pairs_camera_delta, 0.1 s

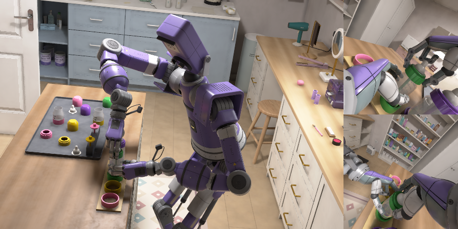R -227 154 1873, -10 88 46, -14 45 -88, 47, tips 15 15 124, 24 77 126, 7 78 125, -10 41 57. L -228 210 1898, -74 -8 66, 66 -28 70, 49, tips 15 -16 124, 24 -79 126, 6 -79 126, -10 -43 55. Base. Camera 1155, 10 -88 -46

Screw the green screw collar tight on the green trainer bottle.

R: position x=+0 y=+0 z=-1 rotation rx=-2.3 ry=+20.3 rz=+10.5 grip=-15 thumb thumb_x=+2 thumb_y=+21 thumb_z=-4 index index_x=-1 index_y=-10 index_z=-1 middle middle_x=+0 middle_y=-11 middle_z=-2 ring ring_x=+0 ring_y=+0 ring_z=+0 | L: position x=+0 y=+0 z=+0 rotation rx=+0.0 ry=-0.1 rz=+0.0 grip=-15 thumb thumb_x=+3 thumb_y=-35 thumb_z=-10 index index_x=-2 index_y=+19 index_z=-4 middle middle_x=+0 middle_y=+19 middle_z=-6 ring ring_x=+0 ring_y=+0 ring_z=+0 | base forward=+0 left=+0 turn_left=+0.0
